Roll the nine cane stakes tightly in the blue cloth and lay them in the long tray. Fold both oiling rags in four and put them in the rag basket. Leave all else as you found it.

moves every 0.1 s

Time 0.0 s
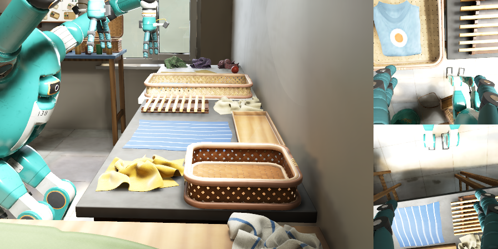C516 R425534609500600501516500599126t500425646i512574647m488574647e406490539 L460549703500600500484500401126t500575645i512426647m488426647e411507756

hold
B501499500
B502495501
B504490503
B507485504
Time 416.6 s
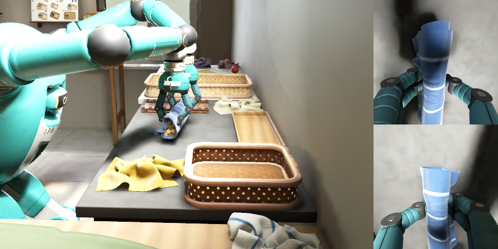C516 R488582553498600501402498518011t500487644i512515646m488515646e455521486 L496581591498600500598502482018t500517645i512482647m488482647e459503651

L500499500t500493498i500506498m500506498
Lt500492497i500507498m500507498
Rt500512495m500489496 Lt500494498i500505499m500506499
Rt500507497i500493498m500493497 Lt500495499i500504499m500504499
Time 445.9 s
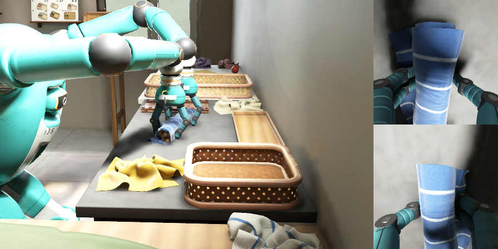C516 R485592554498600501403498525029t500477646i512523646m488523646e456526486 L496591590498600500597502475053t500536646i512465647m488465647e461508650

Lt500491499i500507499m500507499
Lt500486497i500511498m500511498
Lt500484497i500512498m500512498
Lt500489498
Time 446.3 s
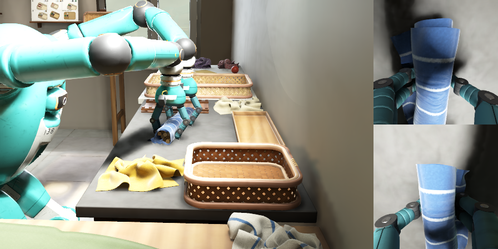C516 R485592554498600501403498525029t500477646i512523646m488523646e456526486 L495592590498600500597502475033t500525644i512474645m488475645e461508650

L500501500t500495499
Lt500499500i500502500m500501500
Lt500504501i500498501m500497501
Lt500508502i500495502m500494502
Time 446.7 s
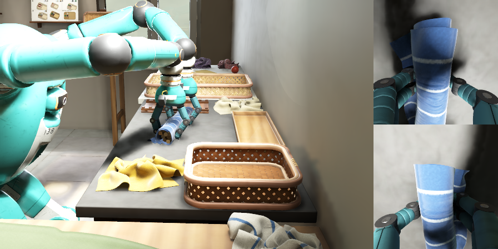C516 R485592554498600501403498525029t500477646i512523646m488523646e456526486 L495592590498600500597502475029t500523644i512476645m488477645e461508650

Lt500508502i500494502m500494502
Lt500507501i500494501m500494501
Lt500506501i500495501
Lm500496501
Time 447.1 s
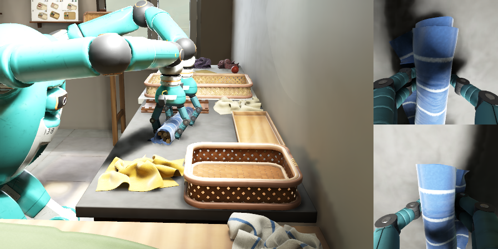C516 R485592554498600501403498525029t500477646i512523646m488523646e456526486 L495592590498600500597502475042t500530645i512471647m488471647e461508650

Lt500501500i500499500m500499500
Lt500496499i500503499m500504499
Lt500492499i500506499m500507499
Lt500489497i500509498m500509498
